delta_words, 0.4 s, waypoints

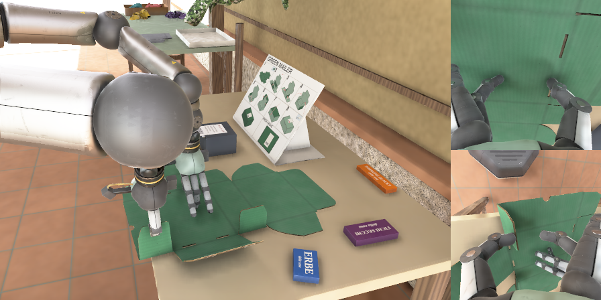R -168 552 697, -11 96 27, -36 -29 89, 37, tips 0 -25 127, 23 102 130, 0 30 130, -23 102 130. L -92 611 885, 0 100 -1, -37 1 93, 76, tips 0 47 145, 23 -103 129, 0 -47 147, -23 -103 129. Base. Camera 631, 1 47 88, 100 -1 0

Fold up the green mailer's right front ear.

R left 14 down 44 away 38 tipnear 5 tipright 2 open 7t500494503i500500499m500500500r500500499 L down 10 near 1 tipaway 0 close 16t500494500i500508507m500512499r500508507 B500500500
